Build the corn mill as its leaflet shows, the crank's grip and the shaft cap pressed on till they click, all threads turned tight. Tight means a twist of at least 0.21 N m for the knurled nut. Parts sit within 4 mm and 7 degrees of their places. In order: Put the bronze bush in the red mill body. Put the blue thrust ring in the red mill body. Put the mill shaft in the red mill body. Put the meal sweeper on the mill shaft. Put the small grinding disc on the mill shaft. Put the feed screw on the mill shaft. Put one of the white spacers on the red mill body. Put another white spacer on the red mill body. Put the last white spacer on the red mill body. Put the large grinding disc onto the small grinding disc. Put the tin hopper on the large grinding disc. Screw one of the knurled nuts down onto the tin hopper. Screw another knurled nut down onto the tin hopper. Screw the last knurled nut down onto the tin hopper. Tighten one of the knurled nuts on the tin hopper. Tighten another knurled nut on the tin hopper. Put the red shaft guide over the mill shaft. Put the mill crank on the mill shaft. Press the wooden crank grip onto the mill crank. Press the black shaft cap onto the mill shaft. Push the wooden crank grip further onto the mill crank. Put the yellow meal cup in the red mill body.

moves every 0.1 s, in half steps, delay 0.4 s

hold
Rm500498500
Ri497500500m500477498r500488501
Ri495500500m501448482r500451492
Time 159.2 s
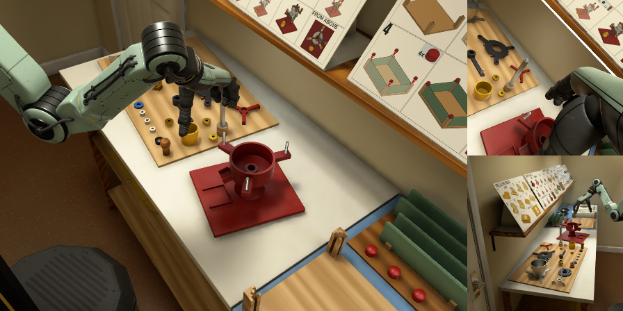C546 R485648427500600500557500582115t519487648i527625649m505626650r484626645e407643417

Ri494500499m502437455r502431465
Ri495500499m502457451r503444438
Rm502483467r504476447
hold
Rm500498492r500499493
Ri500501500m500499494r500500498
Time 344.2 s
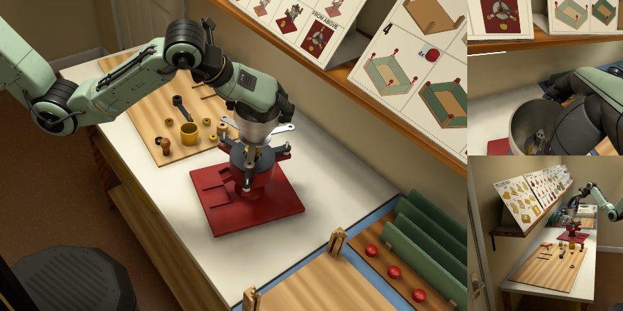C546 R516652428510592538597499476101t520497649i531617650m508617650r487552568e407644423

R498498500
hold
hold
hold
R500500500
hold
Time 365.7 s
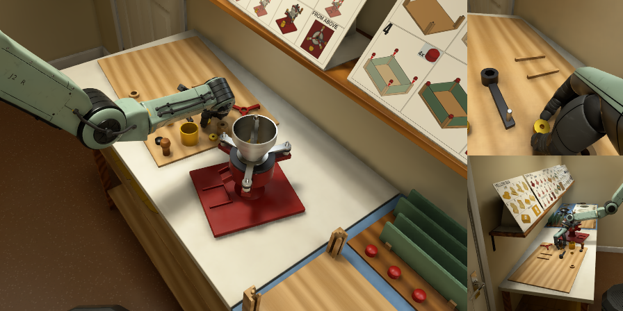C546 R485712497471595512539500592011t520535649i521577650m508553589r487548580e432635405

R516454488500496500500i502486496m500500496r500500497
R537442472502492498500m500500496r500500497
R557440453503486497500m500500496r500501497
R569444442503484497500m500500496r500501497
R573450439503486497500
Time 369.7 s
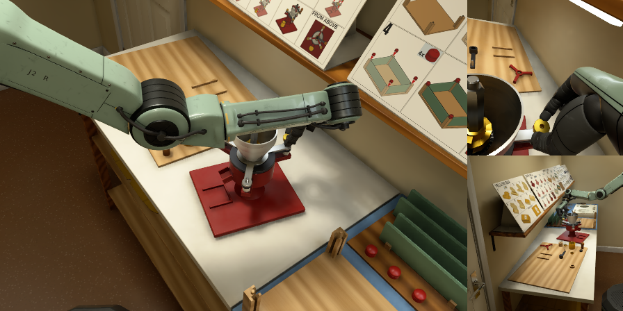C546 R539673436475596507517497598009t520537648i521576650m508554576r487552568e469614384

R500510500
hold
hold
hold
hold
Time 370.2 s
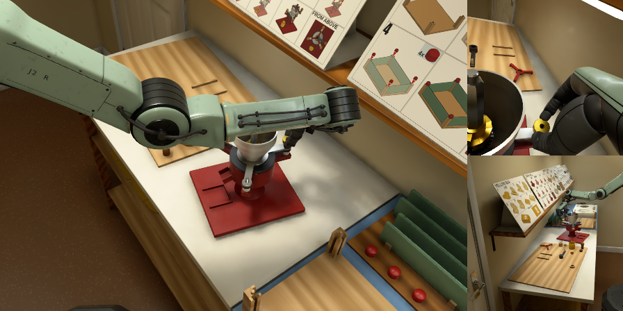C546 R539675436475596507517497598009t520537648i521576650m508554576r487552568e469613384

hold
R502498498497512507500
R503500497496524511500
R503500497497528507500
R501498496500528502500
R499498496500528500500
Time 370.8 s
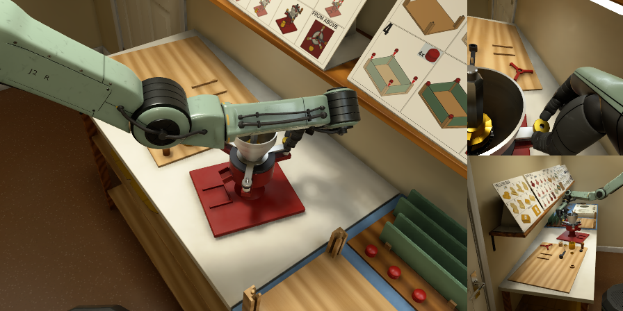C546 R539676436473596507521498598009t520537648i521577650m508554576r487552568e469614384

R500498498500528500500
R500498498500528500500
R499498496500526500500
R500498498500516500500
hold
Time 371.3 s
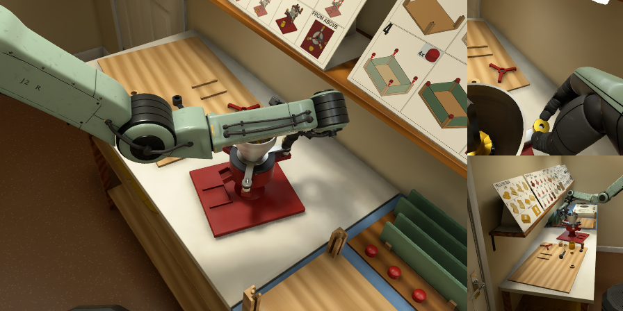C546 R539676436473595515549500587009t520537648i521576650m508554576r487552568e460623382

hold
Rt501510498i501489497
R500500500t500503499i500496499
R500500500500492500500t500499500i500501500
R498500498500484500500
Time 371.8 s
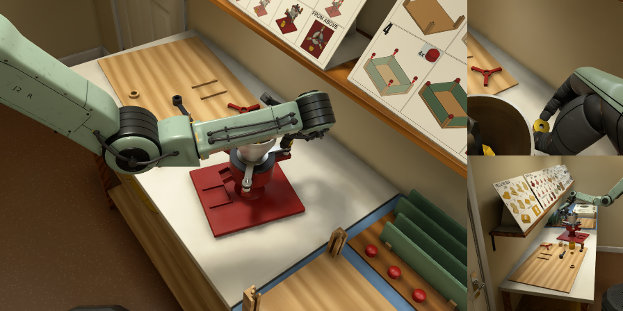C546 R539676436474595518557500582009t520537648i521576650m508554576r487552568e456627381

R485500495500482500500i500501500
R476500491500484500500t500499500
R497502478500490500500t500497500i500499499
R527500472
R538500498i501493498
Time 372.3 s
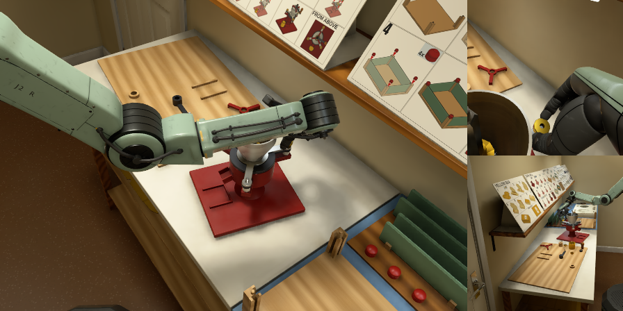C546 R537676435473595515548500588013t520535648i520582651m508554576r487552568e458625381

R531502528i501490498
R499500543m500500501r500500501
R465498536t500499500i500501500m500499506r500498505
R454500504t502502500i499503501m500499507r500498505
R465500471500500500500t505507500r500498504
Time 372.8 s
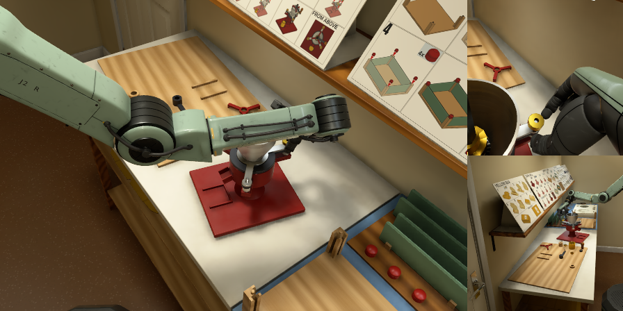C546 R543676436472595514545500589015t520532648i521579649m508554576r487552568e464619382

R505500456t502504500m500500503r500499503
R537502463t500501500m500500503r500499504
R546504496t500499500i500495499m500500503
R531502530i500492499
R493498544m499500502r500500501
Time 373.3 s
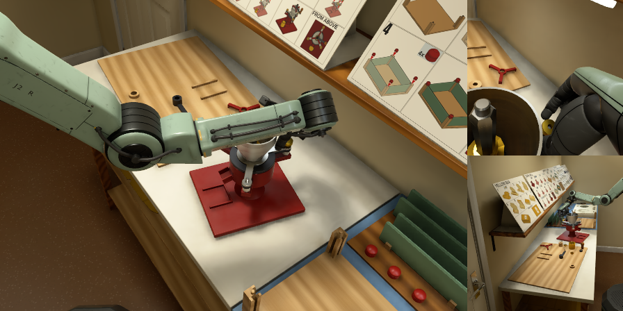C546 R537675433473595514545499589019t520532649i520588651m508552584r487549574e458625381

R462496535t500499500i500499500m499500502r500500502
R455498501i500501500
R469500470t504506499
R505502456m500500501
R535502464t500501500m500500501r500500501
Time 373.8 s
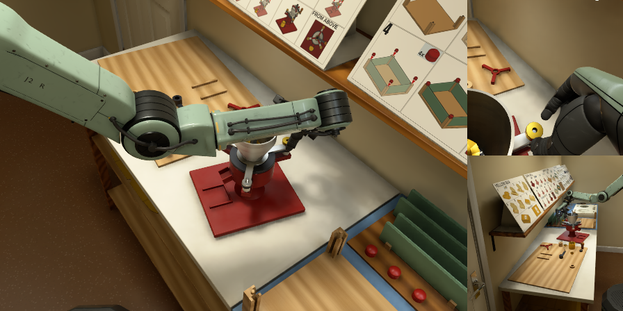C546 R538676439472595514545500589021t517526649i520581650m508552588r487549578e462621383

R544502497
R529502531i500492499
R493498544
R465498536i500499500m500500501
R458500503
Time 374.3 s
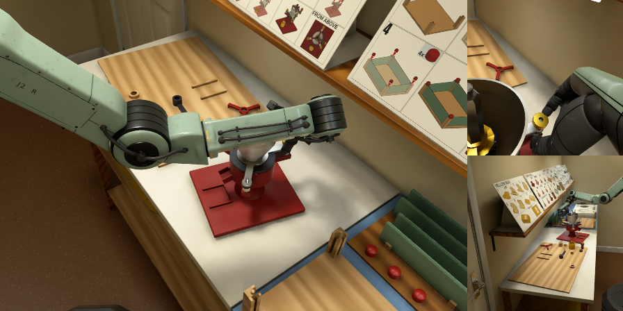C546 R541676433472595514545500589018t520531648i520584650m508552589r487549579e463621381

R469500468t505506500
R504502454t502503500
R535502464
R544502497t499500500
R529502531i500492499
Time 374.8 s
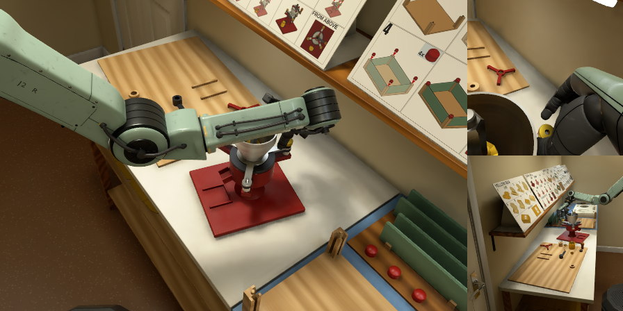C546 R535676435473595514545500589018t520531649i521584650m508552589r487549579e458625382

R494498546
R463498537i499499500
R455500501t503502500
R469500468t506507499i500501500
R507500456
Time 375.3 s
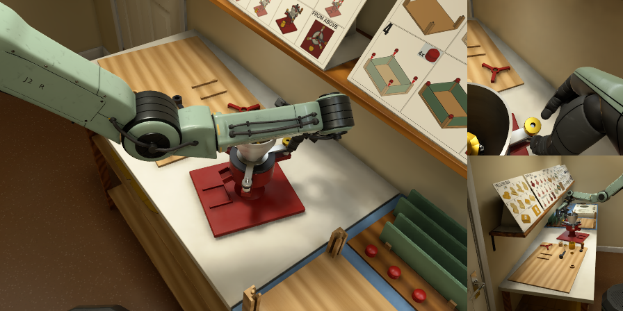C546 R542676437472595514545500589019t517529649i520581650m508552589r487549579e464619383

R537502463t500501500
R544502497t499499500i499495499
R529502531i500492499
R495498544
R464496534i500499500
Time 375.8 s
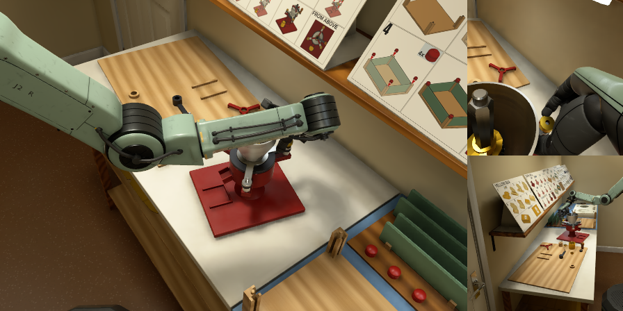C546 R539676433473595514545500589019t520532648i520588651m508552590r487549579e461623380

R455498501
R469502470t505506500
R505502456
R535502464t501501500
R544502497t499500500
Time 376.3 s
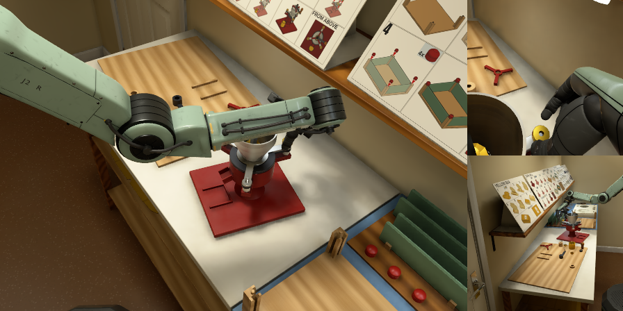C546 R537676438473595514545500589019t518528649i520581650m508552589r487549579e459624383

R529502531i500492499
R495498544i500497499
R464496534
R455498501t503502500i500501500
R469502468t506506499
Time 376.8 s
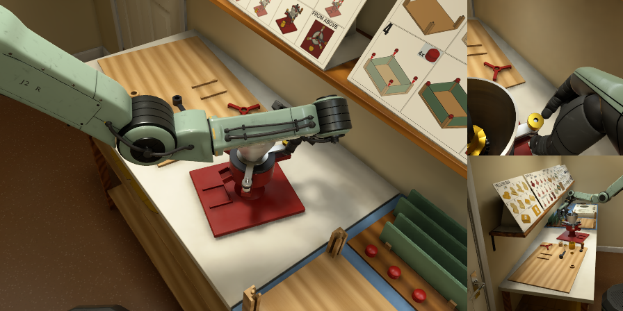C546 R542676437472595514545500589017t519530649i520581650m508552589r487549579e464619382

R505502456t502503499
R535502464t500501500
R544502497i499495499
R531502530i500492499
R495498544
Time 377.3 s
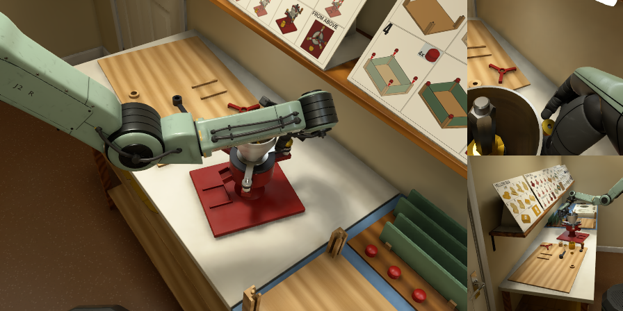C546 R536676434473595514545499589019t520531648i521586651m508552590r487549579e458625381

R466496540i500499500
R467498526
Rt505507499
Rt504508499
R503502503t503508499
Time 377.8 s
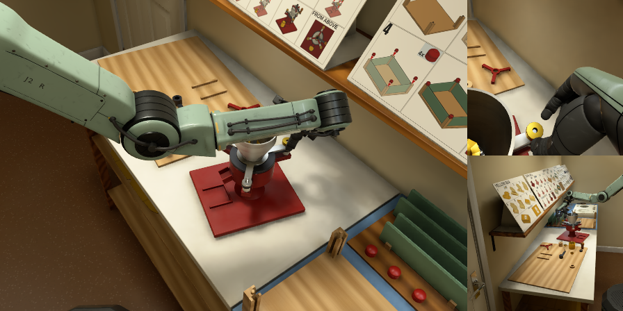C546 R540676439472595514545500589023t515524649i520581650m508552589r487549579e462621384

R500500498t501508499
R489498478t499508498
R483498459t498507498
R506500454t498502500
R533502464t498497501
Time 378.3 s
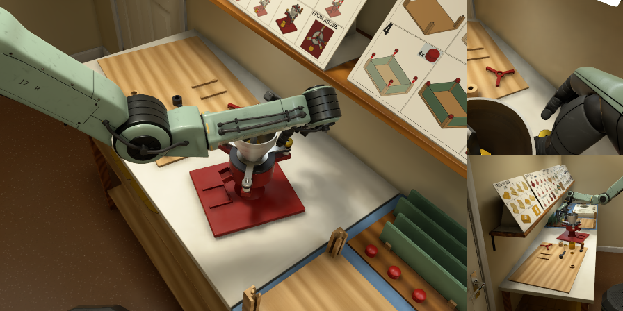C546 R537676440472595514545500589019t523529649i520581650m508552589r487549579e460623384

R544502497t499496501
R531502530i500492499
R497498544
R465496536i500499500
R454498504
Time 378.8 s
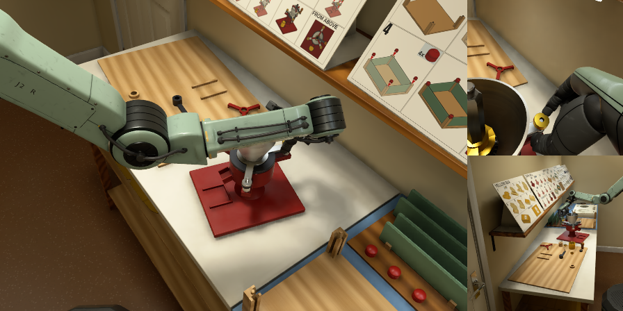C546 R541676433472595514545500589016t520533648i520584650m508552589r487549579e463621381

R467502470
R505502456
R537502463
R544502497
R529500531i500492499
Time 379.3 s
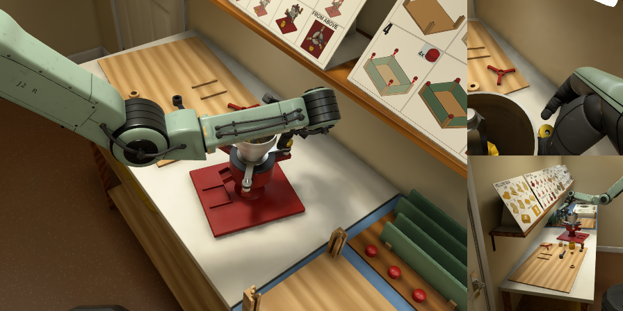C546 R535676436473595514545500589017t519530649i520581650m508552589r487549579e457626382

R493498544i500497499
R462498535i499500500
R455500501i500501500
R471500469i500501500
R507502456
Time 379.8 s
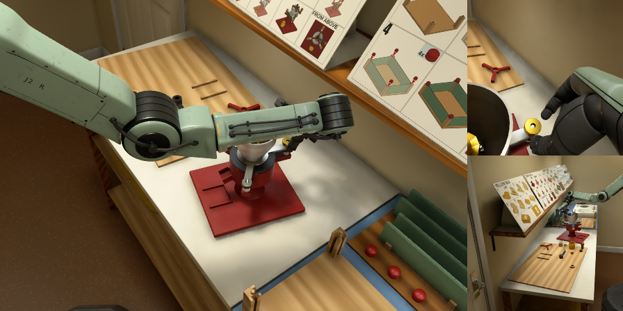C546 R540676438472595514545500589021t516526649i520580650m508552589r487549579e464619383

R535502464
R542502497i499495499
R529502531i500492499
R495498544
R464496534i500499500
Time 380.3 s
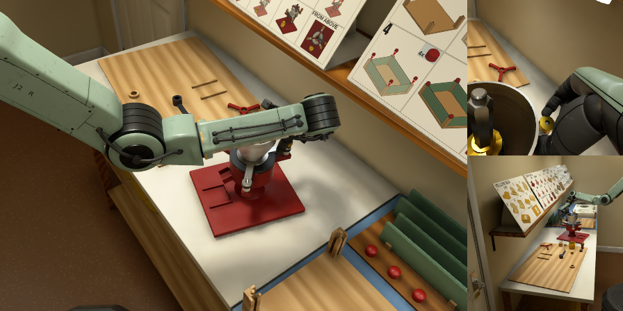C546 R539676433473595514545499589020t520531649i520588651m508552590r487549579e461623380

R455500501i500501500
R467502470
R505502456
R535502464
R544502497i499495499
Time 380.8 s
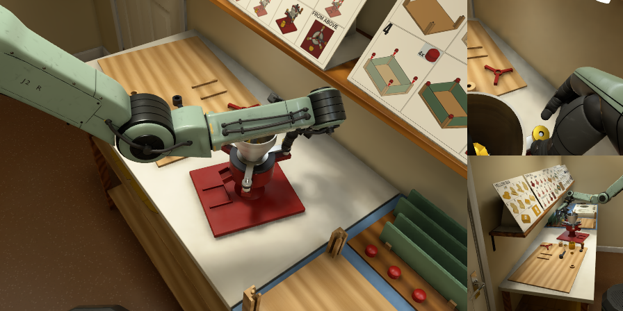C546 R537676438473595514545500589019t519529649i520581650m508552589r487549579e459624383

R529500531i500492499
R495496544
R464498534i500499500
R455500501
R469502470
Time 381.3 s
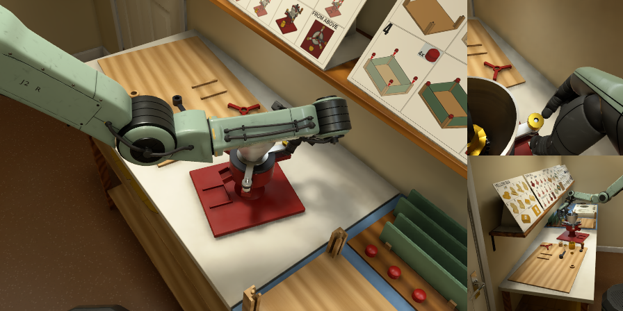C546 R542676437472595514545500589017t519531649i520581650m508552589r487549579e464619382

R505502456
R535502464
R544502497
R529500531i500492499
R493498544i500497500
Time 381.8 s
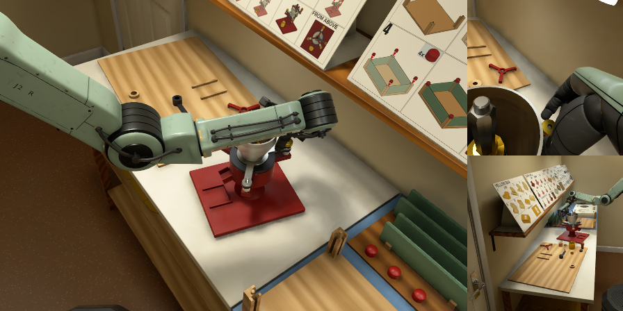C546 R536676434473595514545499589019t520531649i520586651m508552590r487549579e458625381

R462498535
R455500501i500501500
R471500469
R507502456
R535502464
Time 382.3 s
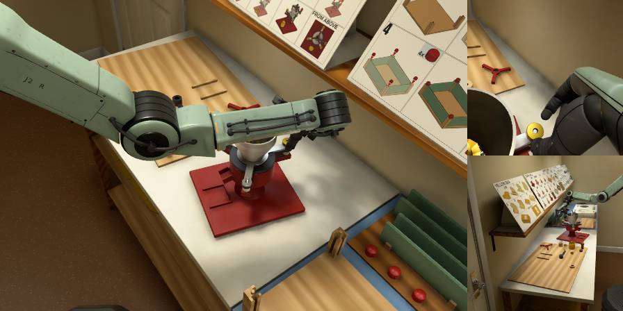C546 R539676439472595514545500589022t516525649i520581650m508552589r487549579e461622383

R542502497i499495499
R529502531i500492499
R495498544
R464496534i500499500
R455498501i500501500
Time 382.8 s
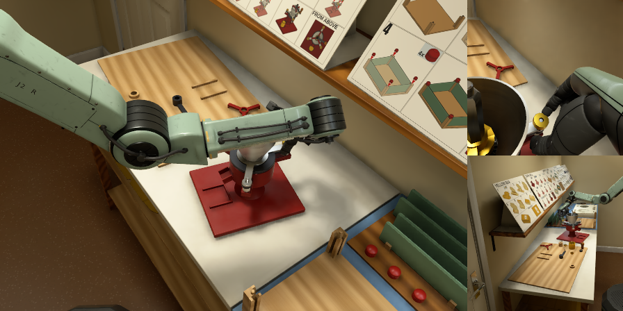C546 R541677433472595514545500589018t520531649i520584650m508552589r487549579e463621381

R469502470t504507499
R505502456t501503500
R535502464
R544502497t500499500i499495499
R529500531i500492499
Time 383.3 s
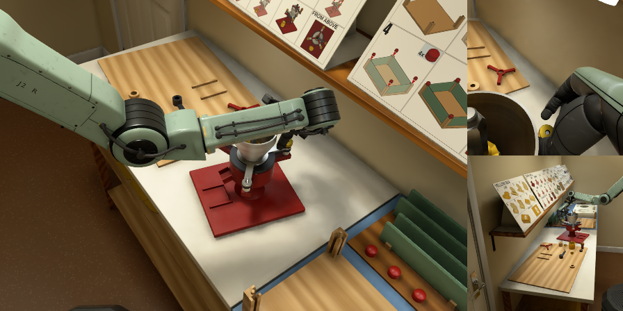C546 R535676435473595514545500589017t520531648i521583650m508552590r487549579e457626382

R493498544
R462498535i500499500
R455500501
R471500467t504507500
R507502456i500501500
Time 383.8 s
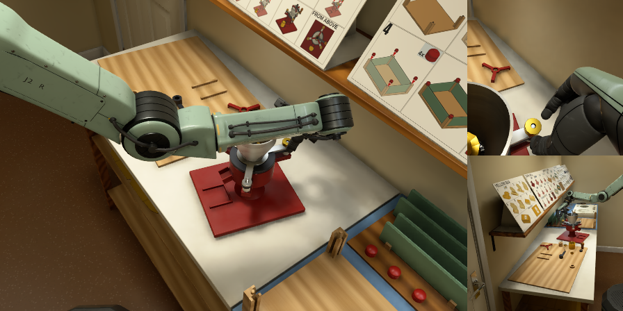C546 R540677438472595514545500589021t516526649i520581650m508552589r487549579e464620383

R534502460t500501500
R531502473i499496499
Ri500491499
Rt500499500i500491499
Ri501491499
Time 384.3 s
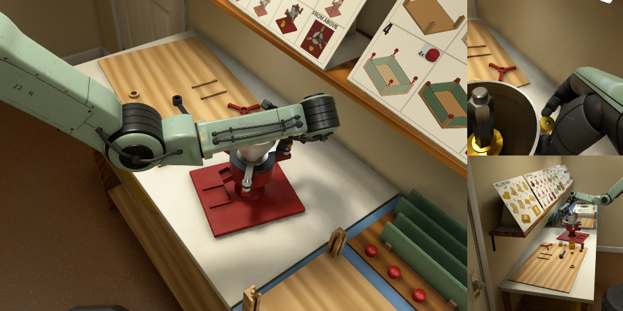C546 R538676433473595514545499589020t520532649i520589651m508552590r487549579e460623380

R498498502i501490499
R509500521i501489498
R515500540i501489498
R491498545
R464500534i499503501
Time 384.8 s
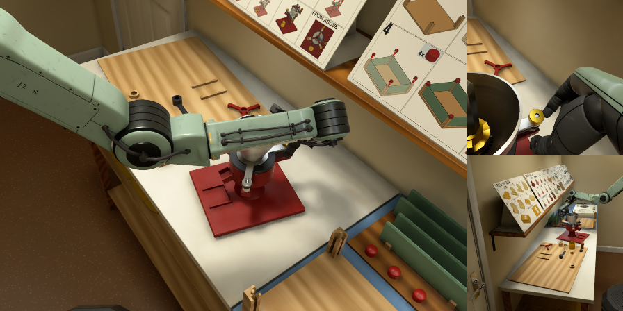C546 R541677432473595514546500589018t520531649i520584651m508552589r487549579e462622380

R457500501i499505501
R471500467t503506500i499505501
R504500454t501503500
R535502464t500501500
R546502496
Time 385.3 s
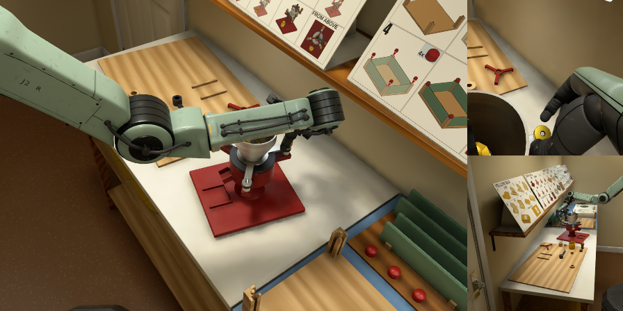C546 R536677438473595514545500589018t519529649i520579650m508552590r487549579e459624383

R531502528i500491498
R495498542
R462496535i500499500
R456498503
R469500470t504505499i500501500
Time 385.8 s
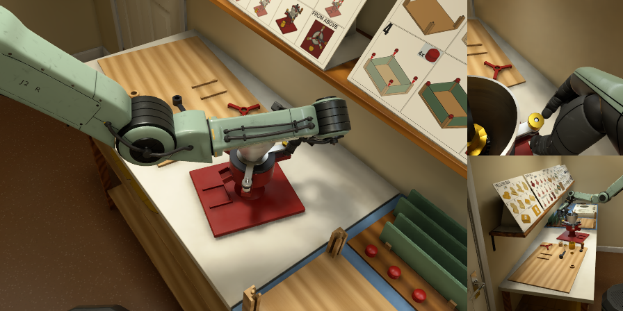C546 R542677435472595514545500589017t519531649i520582650m508552589r487549579e464619382

R506502454
R537502463
R544502497t500499500i500494499
R529500531i500490499
R495498544i500496500
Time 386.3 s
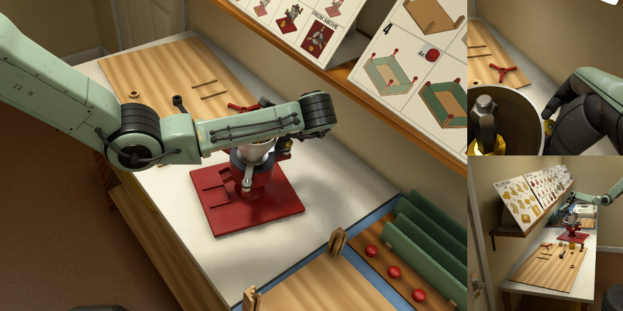C546 R536676434473595514545499589019t520531648i521587651m508552590r487549579e458625381

R464498534i500499500
R455498501t502502500i499501500
R469500468t505506500
R504502454
R535502464t500501500
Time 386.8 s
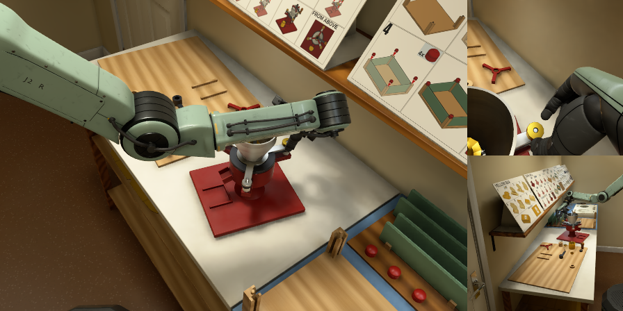C546 R538677439472595514545500589020t518527649i521581650m508552589r487549579e461622383

R544502497i500494499
R533500528i500490499
R497498542
R464498534t500499500i500499500
R456498503
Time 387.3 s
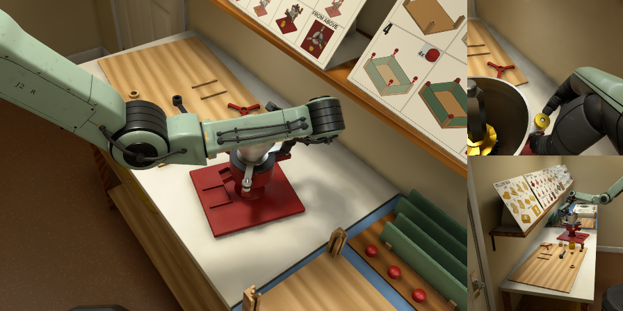C546 R541677433472595514545500589018t520531649i520584650m508552589r487549579e463621381

R467500472500498500500t504505500i500501500
R499502476500490500500
R524504497500480500500t500501500
R528502506500474502500
R514500507500470502500
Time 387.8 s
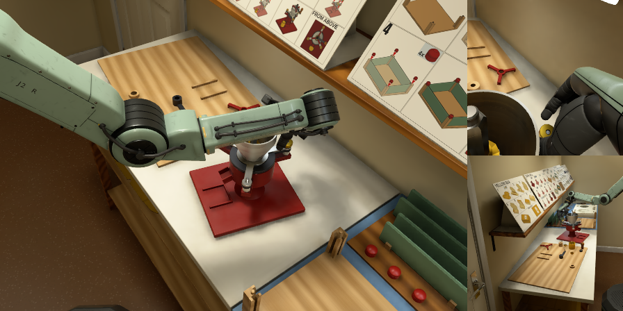C546 R535677435473595513544500590018t520530649i520583650m508552589r487549579e458625382

R501498504500476498500
R498496500500490498500
hold
hold
R500502500
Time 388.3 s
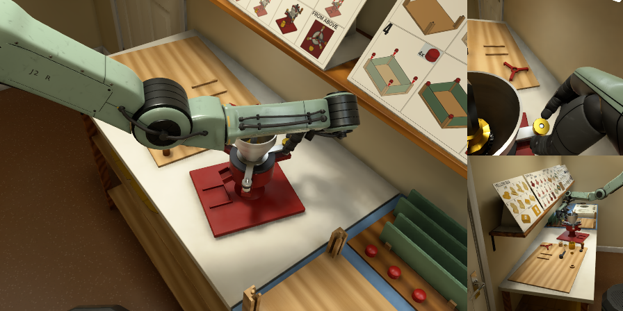C546 R539677436470595507522500597017t520531649i520582650m508552590r487549579e470612384

Rt500504500i500496500
Rt500505500i500494500
Rt500505500i501494500
Rt500505500i501494500
Rt500503499i500495499
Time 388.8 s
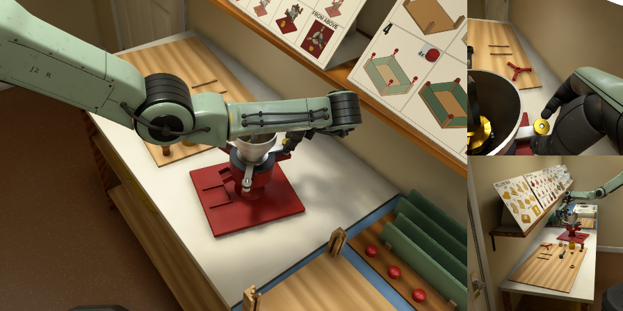C546 R539677436470595507522500597014t520533649i520580650m508552590r487549579e471611384

Rt501510497i501488496m500500497r500500498
Rt502517495i503482494m500500496r500500496
Rt502519494i503481493m500500496
R500498498500506500500t502519494i503481494m500500496r500500497
R497498497500516500500m500500496r500500497
R497498497500522500500m500500496r500500497
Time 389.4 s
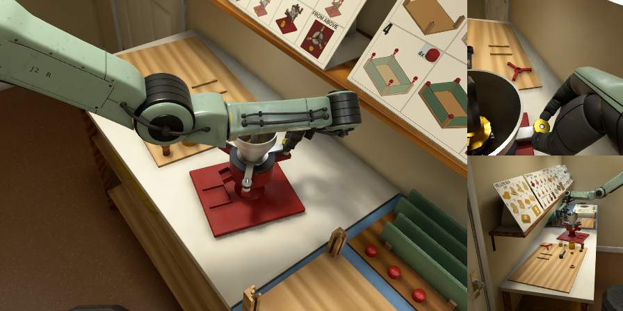C546 R539677436470595507522500597009t520536649i521576650m508552586r487549576e471611384

R499498496500524500500i503480494m500500496r500501497
R499498496500526500500m500500496r500501497
R499498496500526500500
R499498496500526500500t505517495m500501497r500501497
R499498496500526500500
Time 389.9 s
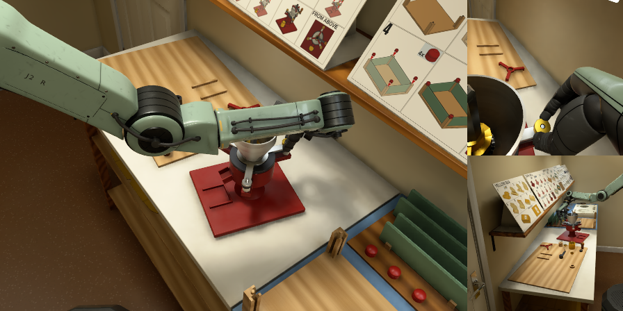C546 R539677436471595511537500593008t517538648i521576650m508553581r487549572e464619383

R499498496500526500500
R499498496500526500500t507517495m500501499r500501499
R499498496500520500500
hold
R502498498
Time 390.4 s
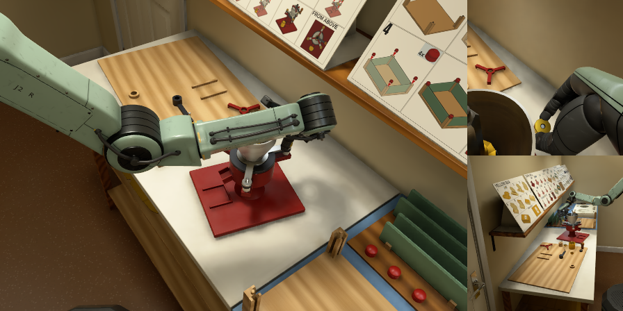C546 R538677436475595518558500581008t517538648i521577651m508554576r487551568e455628381

hold
hold
Rt504509498i501490497
Rt499500500i500499500
R502496498t500499500i500501500
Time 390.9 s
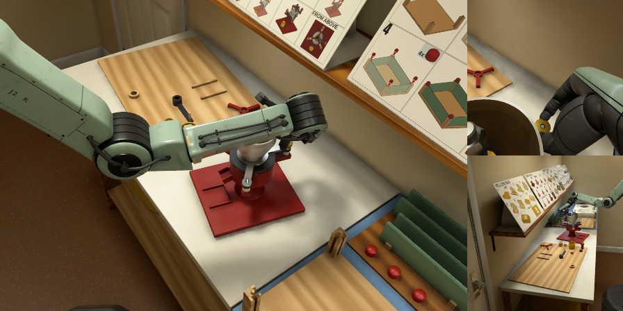C546 R538677436476595520565500576010t517537648i521577651m508554576r487552568e452630381

R502492500
R502480510500502500500t501499500i500500499
R502472526499506504500
R498486558500514508500t500495500i499505500m500500501r500500501
R487508585500518510500t501493500i499507500m500501504r500498505
R459522585499518506500t502494500i499505500m500498509r500497508
R431526570498516502500m500498509r500497508
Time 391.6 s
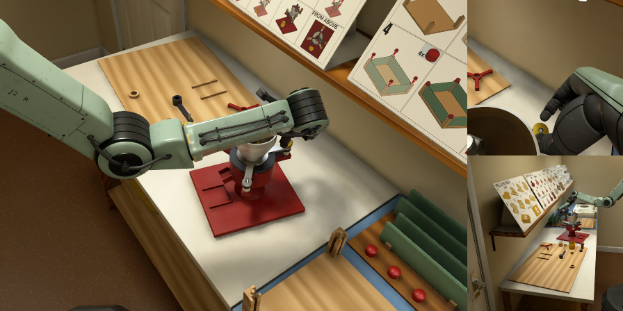C546 R539672440475595521568502573012t517535648i521579650m508554576r487552568e453629382

R412528556500514498500m500499505r500499506
R408526546501512496500i500499500m500500503
R405526545499512496500m500500503r500500502
R407528544499510496500
R409528544499510496500m500500503
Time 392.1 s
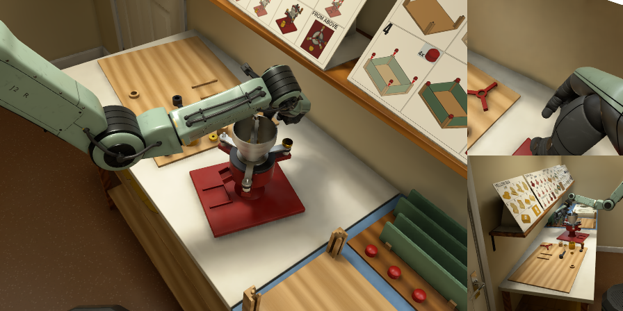C546 R526678458475594524578505562021t519529648i520585650m508552585r487548577e440636389

R407528544500510498500
R407526544500510498500
R407528544499510496500
R410528546500508498500
R410530546500508498500
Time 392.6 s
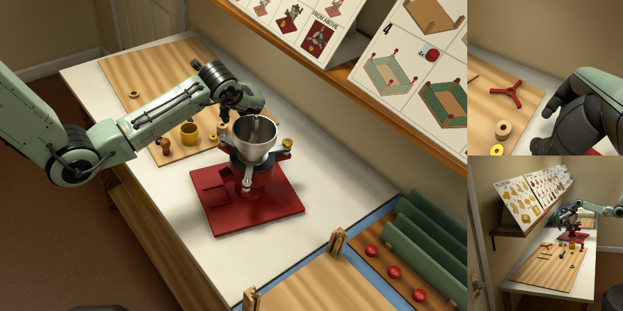C546 R497686472482595526585502553021t519528648i520584650m508552590r487548579e418645387

R412532548500506500500
R412534548500506500500
R414534547502506500500
R417534544502504502500
R436528534502502502500
